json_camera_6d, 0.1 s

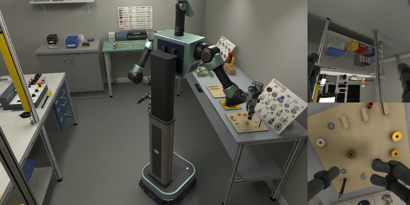R 754 82 1733, 0 84 54, 14 -54 83, 48, tips 0 -39 139, 12 27 131, -12 25 131. L -95 30 1964, -59 80 -5, 62 42 -67, 126, tips 0 75 145, 12 -74 147, -12 -74 147. Base. Camera 1964, -1 -84 -54
{"right": {"position": [0.754, 0.082, 1.733], "rotation": [-0.991, -0.070, 0.118, 0.137, -0.538, 0.832], "gripper": 0.048, "thumb": [0.000, -0.039, 0.139], "index": [0.012, 0.027, 0.131], "middle": [-0.012, 0.025, 0.131]}, "left": {"position": [-0.095, 0.030, 1.964], "rotation": [0.515, 0.426, 0.744, 0.618, 0.418, -0.666], "gripper": 0.126, "thumb": [0.000, 0.075, 0.145], "index": [0.012, -0.074, 0.147], "middle": [-0.012, -0.074, 0.147]}, "base": [0.000, 0.000, 0.000]}

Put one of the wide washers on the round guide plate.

{"right": {"position": [0.774, 0.094, 1.740], "rotation": [-0.977, -0.108, 0.183, 0.213, -0.532, 0.819], "gripper": 0.034, "thumb": [0.000, -0.029, 0.130], "index": [0.012, 0.022, 0.130], "middle": [-0.012, 0.021, 0.131]}, "left": {"position": [-0.095, 0.030, 1.964], "rotation": [0.514, 0.427, 0.744, 0.618, 0.417, -0.667], "gripper": 0.126, "thumb": [0.000, 0.075, 0.145], "index": [0.012, -0.074, 0.147], "middle": [-0.012, -0.074, 0.147]}, "base": [0.000, 0.000, 0.000]}
